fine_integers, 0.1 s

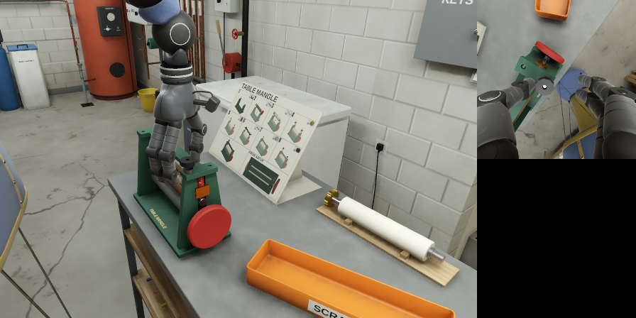R 540 -105 245, 0 0 -100, -69 -73 0, 78, tips 0 -51 177, 15 49 178, -15 49 178. Camera 447 -744 581, 29 84 -45, 95 -31 2
53968,-10520,24493,29177,-11638,-55,7808,0,-5120,17658,1517,4945,17830,-1517,4931,17833

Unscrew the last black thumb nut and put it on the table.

54025,-10361,24468,29184,-11623,-41,7753,0,-5135,17658,1517,4942,17850,-1517,4883,17798
